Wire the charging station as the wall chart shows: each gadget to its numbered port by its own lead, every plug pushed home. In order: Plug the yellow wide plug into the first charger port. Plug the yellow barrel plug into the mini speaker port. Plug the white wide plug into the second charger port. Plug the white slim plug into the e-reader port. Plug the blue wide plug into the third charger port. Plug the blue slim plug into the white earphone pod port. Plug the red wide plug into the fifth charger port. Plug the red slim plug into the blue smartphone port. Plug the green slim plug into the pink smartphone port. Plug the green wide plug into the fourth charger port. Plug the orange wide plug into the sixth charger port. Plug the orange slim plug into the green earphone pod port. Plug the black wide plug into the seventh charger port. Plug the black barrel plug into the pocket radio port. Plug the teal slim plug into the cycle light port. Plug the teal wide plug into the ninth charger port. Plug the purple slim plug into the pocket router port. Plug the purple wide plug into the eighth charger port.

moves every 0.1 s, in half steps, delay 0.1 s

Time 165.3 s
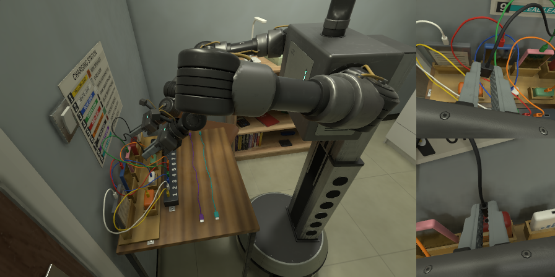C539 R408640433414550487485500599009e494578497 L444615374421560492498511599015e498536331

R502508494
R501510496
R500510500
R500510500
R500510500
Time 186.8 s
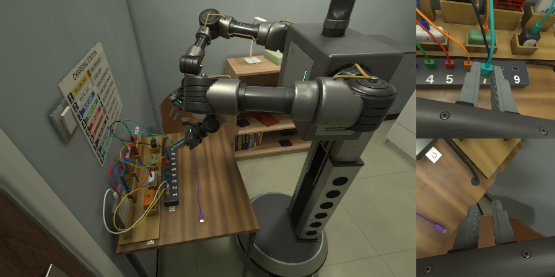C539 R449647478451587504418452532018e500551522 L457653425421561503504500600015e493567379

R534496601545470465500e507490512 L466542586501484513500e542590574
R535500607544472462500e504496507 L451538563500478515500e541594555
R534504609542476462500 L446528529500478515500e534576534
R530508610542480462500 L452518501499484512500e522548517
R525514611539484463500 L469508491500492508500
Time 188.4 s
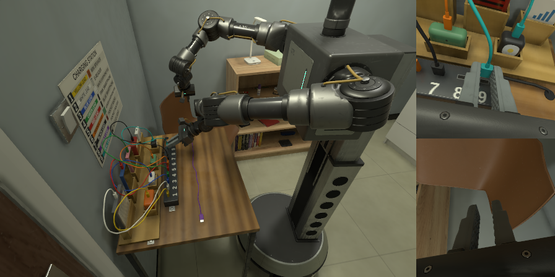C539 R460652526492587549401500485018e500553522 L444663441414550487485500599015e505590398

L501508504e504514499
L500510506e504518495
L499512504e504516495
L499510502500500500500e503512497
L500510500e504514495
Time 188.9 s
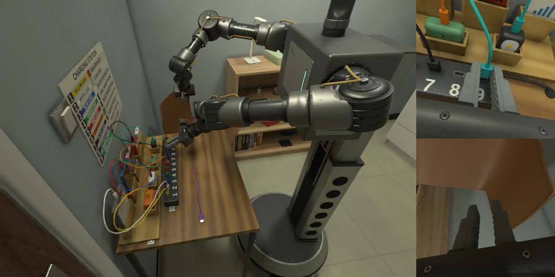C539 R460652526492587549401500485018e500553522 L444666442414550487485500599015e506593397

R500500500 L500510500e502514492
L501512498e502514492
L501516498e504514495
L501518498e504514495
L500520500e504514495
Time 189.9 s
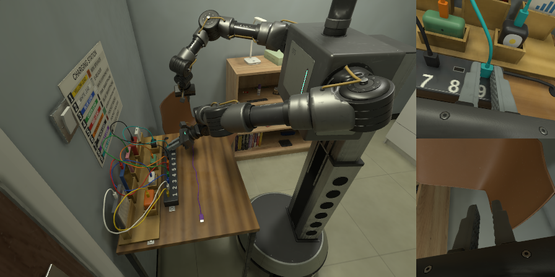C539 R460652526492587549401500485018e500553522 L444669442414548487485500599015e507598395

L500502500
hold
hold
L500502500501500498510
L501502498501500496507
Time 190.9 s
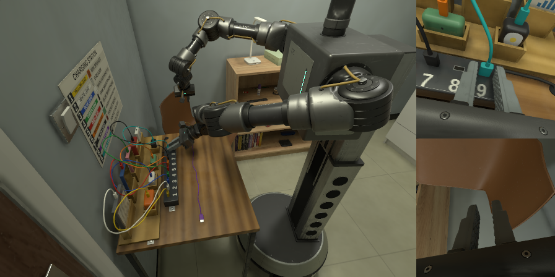C539 R460652526492587549401500485018e500553522 L444669442415551488486500599022e506597395

L547462503501526482500
L556452501497528482500
L552458483481530478500
L539470463466534474500e477456471
L529482448458534472500e474426482
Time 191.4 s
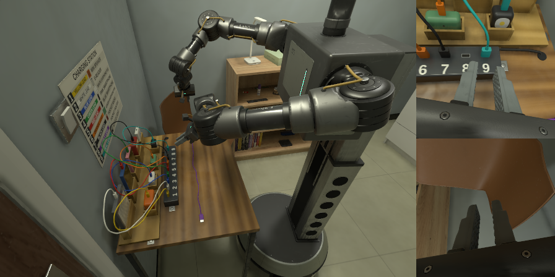C539 R460652526492587549401500485018e500553522 L455660441422563503508505600022e499593381

L525486439454534471500e475406491
L526488430453534468500e481396495
L527488425455534469500e484396489
L529488419455534467500e491398489
L531488411456534465500e495410482
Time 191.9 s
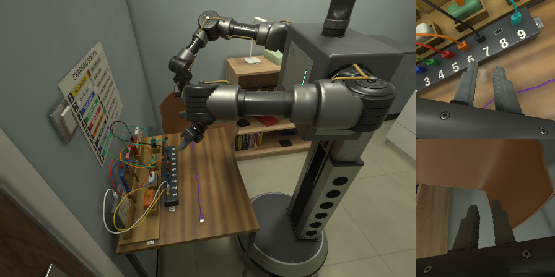C539 R460652526492587549401500485018e500553522 L464656424443582495546537581022e493571377

L533490405458532463500e496430470
R501502496 L534490399459532462500e498436468
R503504476 L535490389460532458500e499448466
R508508448 L538492386460530456500e499462460
R512510418 L537496382465528455500
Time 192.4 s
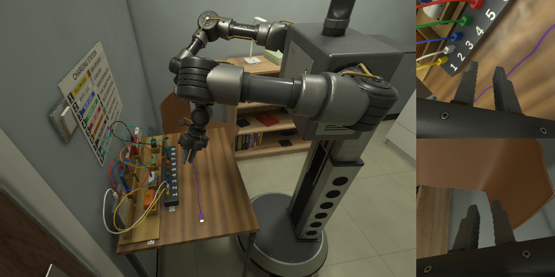C539 R460653525492587549401500485018e500553521 L471654402465591479576541551022e492552370

R514514398 L540500380467528455500
R517518388 L540506380472524457500
R518520383e478514407 L540512380475520456500
R518520384e482510400 L538522386478516459500
R516524390e488506395 L535534396483512464500
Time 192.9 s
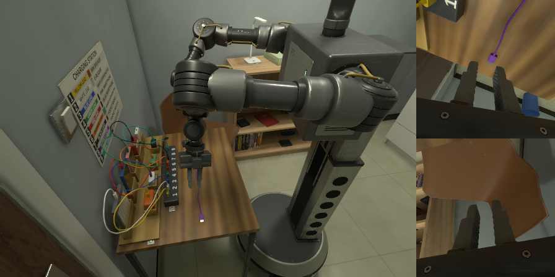C539 R464657496492587549401499485018e494557503 L482656368496590457597514521022e492550357

R513546416e493532413 L525554424488508476500
R509566446e496554439 L514572458494504486500
R505570476 L504568487
R499556496 L500552500
R501534502e501536502 L501530502
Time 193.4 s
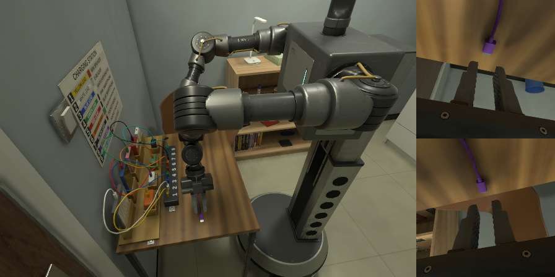C539 R467671480493587549401500485018e492566483 L486671355508587451599499515022e491562353

Re500514506
L500500500
hold
R499502502 L500502500
R498514501500498500500 L498512499
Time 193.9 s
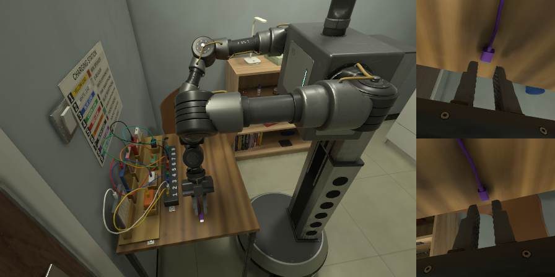C539 R467673480492587549401500485018e493570483 L487673355508587451599500515022e491566353

R499524502 L498524499
R500528500500498500500 L500528500
R500524500500498500500 L500524500
R500516500 L500516500
R500510500 L500510500
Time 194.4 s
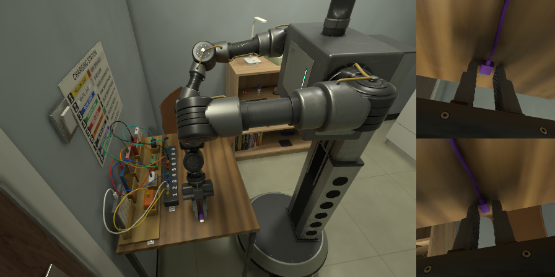C539 R467679481492587549401500483018e493574482 L486679355508587451599500515022e491570354

hold
hold
hold
R501504498500500500482 L500504500500500500478
hold
hold
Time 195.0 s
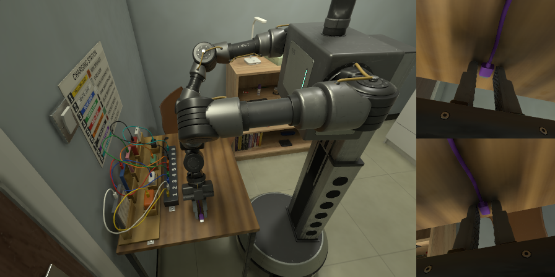C539 R467679481491587549401500483012e493575482 L486679355508586450599500515021e491571355

hold
hold
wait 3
R498480499 L498480499
R498452499 L498452499
R498418501 L498416499502498501500
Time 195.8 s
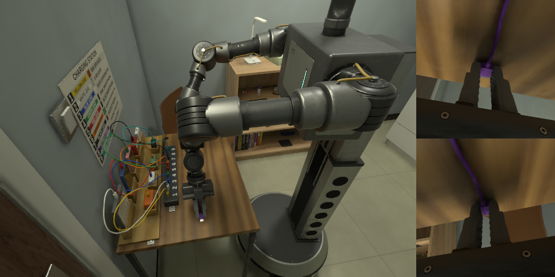C539 R467677480491587549401500483011e493574482 L486677355507587450599500515015e491570354

R498400501498504501500 L498398501503496503500
R484388500487512509500 L483388510507490510500e509400469
R470392496477520514500e507402556 L466392518515482521500e516404459
R452410495469528522500e514418568 L449406527522472531500e520416450
R440426494461534527500e517442580 L435418534529466537500
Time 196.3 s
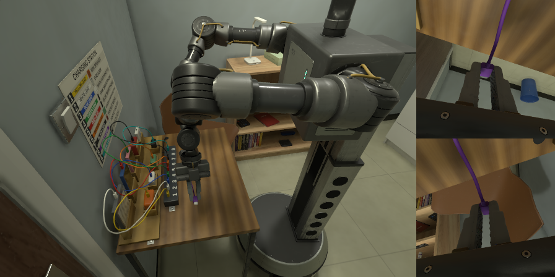C539 R462651480489591540401490494011e493553492 L481651357502591458596509525015e492548346

R436436492458538530500e521460587 L428426534531462540500
R433436494458538532500 L426426535532462542500
R433436494456536531500 L426426535531462544500
R435436494456536531500 L426424535531464544500
R434440492458536532500 L428428534531464544500
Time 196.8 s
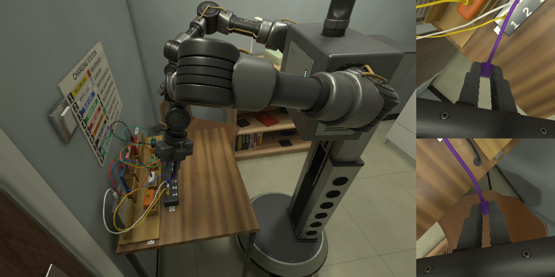C539 R445634478472595511411470534011e498543512 L462631366477595481574530560015e498534333

R432446489458538532500 L431432533531462544500
R432460483458538532500 L440442531531462544500
R433474479458536532500 L450454532531464544500
R433492473458536532500 L462472533531464544500
R432506467458536532500 L472486532529464543500e489508526
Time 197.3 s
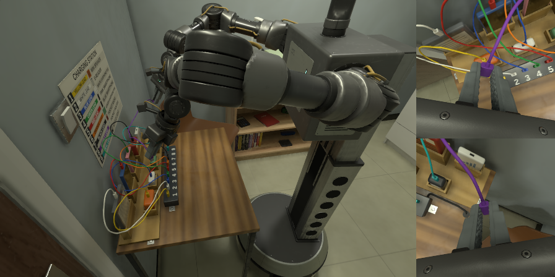C539 R428623474446584490438469572011e503545525 L447615375445583494536530588015e501530328

R432522460458536532500 L481498532530464542500
R433534457458536532500 L486504529529466539500
R434542453456538531500 L492506523524472532500
R438544454458536532500e485584463 L496504515516480523500
R453554466468528524500e489578464 L498500508
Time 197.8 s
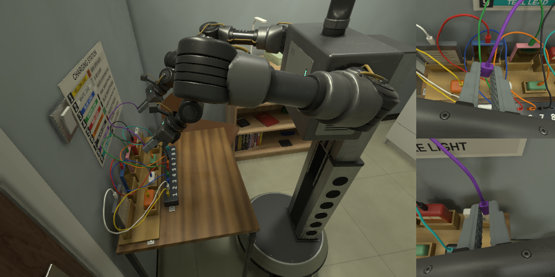C539 R410629464422561484473490596011e500564524 L442615382423563492501513599015e497534337

R472564475481518517500 L501500502503496505500
R487564486491508510500
R498554493 L500500500500500500500
R502532499
hold
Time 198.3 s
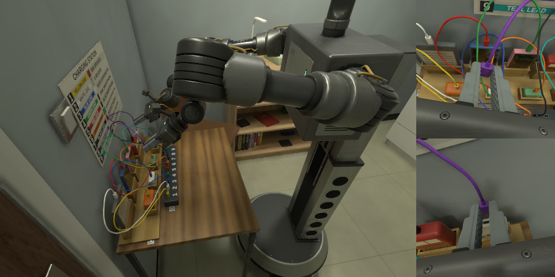C539 R404643460414550487485500599011e499579517 L442615383421560492498511599015e496535341

R502502499
hold
hold
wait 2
R501504498
R501506496
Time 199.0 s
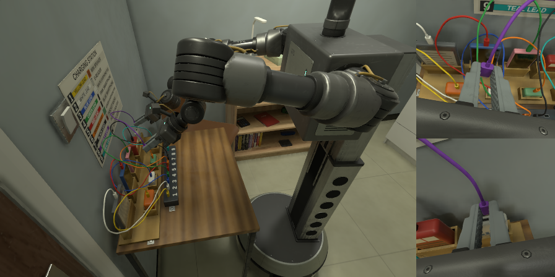C539 R404644460414550487485500599011e499580517 L442615383421560492498511599015e496535341

R502510494
R500510494
R501510496
R501510496
R501510498
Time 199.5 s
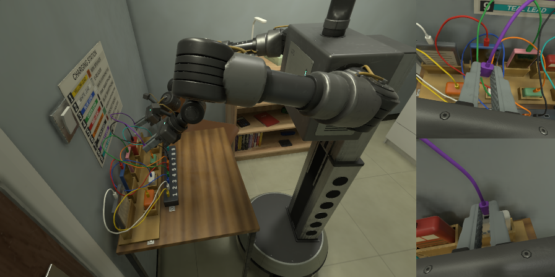C539 R404646458414550487485500599011e499582515 L442615383421560492498511599015e496535341

R501510498
R502512501
R502514501
R500518500 L500500500
R500520500
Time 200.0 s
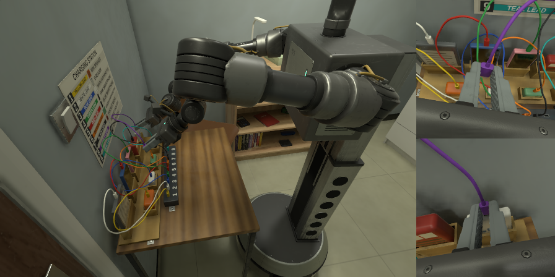C539 R405648458414549487485500599011e499584515 L442615383421560492498511599015e496535341

R500524500
R500528500
R499530502
R501528502
R498504501500500500500
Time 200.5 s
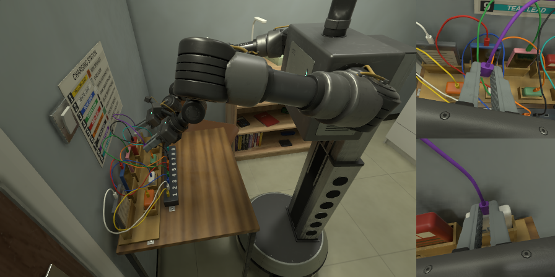C539 R404649458413548487485500599011e499585514 L443615383421560492498511599015e496535341

R498504501501500496500
R496504501
hold
hold
hold
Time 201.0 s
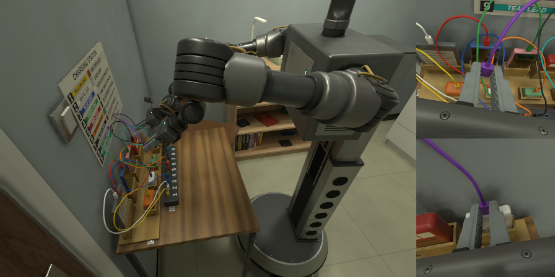C539 R404649458413548487485500599011e499585514 L442615383421560492498511599015e496535341

R500504500501500498510
R502504501501500496507
hold
hold
hold
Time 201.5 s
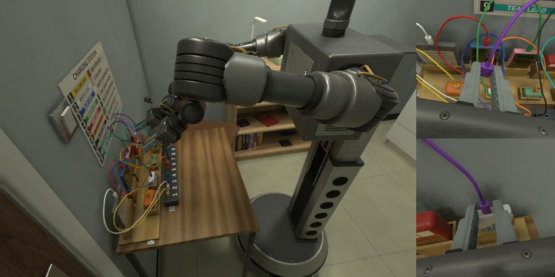C539 R405650458414550487485500599018e499584514 L442615383421560492498511599015e496535341

R513488504
R529474506
R547458519
R560454537 L502500501
R564454559 L510516507502502501500
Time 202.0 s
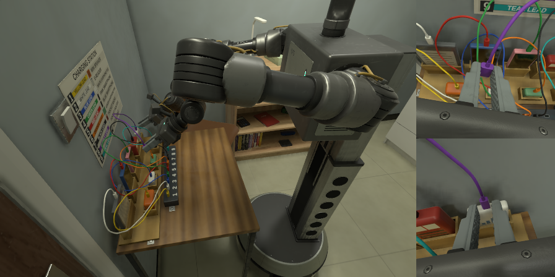C539 R410645460414550487485500599018e500581520 L442615383421560492498511599015e496535341

R565458574 L522538517506504500500
R564462584 L536564529508506500500
R566462585e558464589 L544582537511506499500
R566462585 L548590551511508499500
R564462584 L545586562510506501500
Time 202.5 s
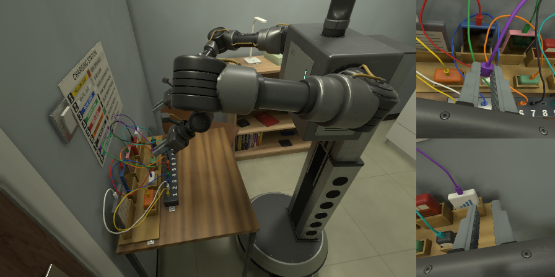C539 R425635476414550487485500599018e512572544 L447625387421561497501507600015e493544344

R564462584 L537582577508504500500
R566462585 L527572589e494566602
R562464582 L521564595e503560609
R561466579 L518562600e510564605
R549472563 L503556601501496504500e521564603
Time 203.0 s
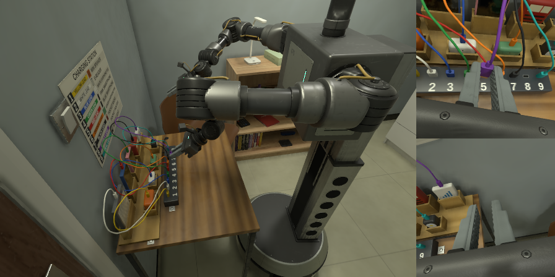C539 R444624500414550487485500599018e533566564 L457648408421561504504500600015e491562366

R535478545 L489554599500490508500
R518488524 L468546585501484511500e535570591
L452540568500480515500e535580568
L445528534500480515500e529572537
L450520507499482512500e520556516
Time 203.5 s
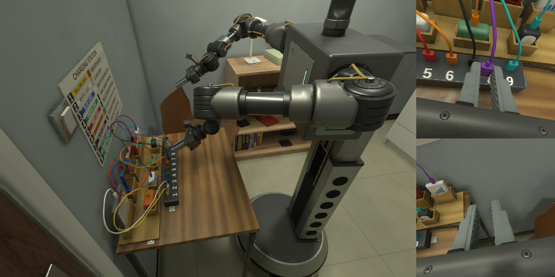C539 R452620510414550487485500599018e546564572 L452661432417555495493500600015e499581390

L467508493500490508500e508530500
L485502494
hold
hold
hold
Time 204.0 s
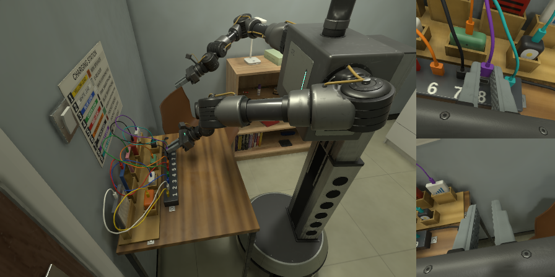C539 R452620510414550487485500599018e546564572 L445663432414550487485500599015e501588392

hold
L500504500
L501508502e504512499
L500512506e505518497
L499512504e504516495
